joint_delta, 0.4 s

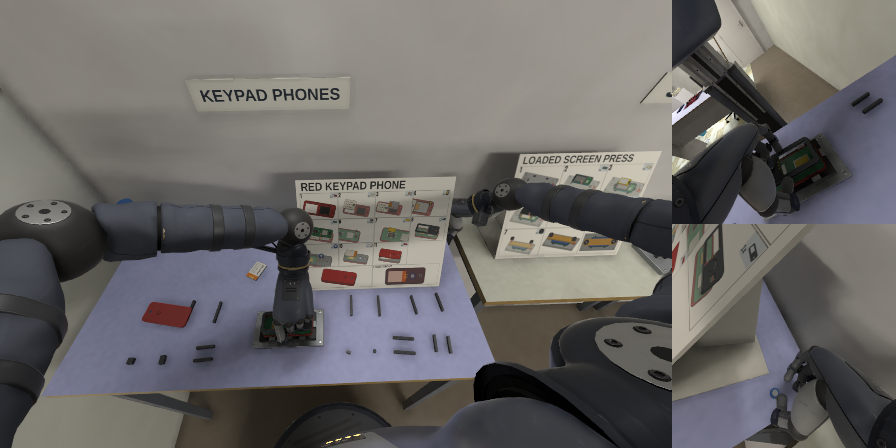R joints 53 80 -80 86 117 -33 -41, 485 -458 24, -4 9 -100, 89 46 0, 9, tips 18 30 107, 18 65 108, 6 43 74, -10 40 66, -21 39 60. L joints 87 2 -115 85 121 -86 -119, 361 7 45, 3 9 -100, 96 -28 0, 24, tips 16 -20 106, 17 -75 108, 6 -44 67, -10 -42 60, -22 -40 54. Torso joints 699. Base. Head -19 49. Camera 124 -26 609, 62 -21 -75, -32 -95 0

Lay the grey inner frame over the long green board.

R500500500500501500499501t500500500i500501500m500500500r500500500l500500500 L491496497493494501497485t500496499i500506498m500500499r500500499l500499499 B500500500 E500500
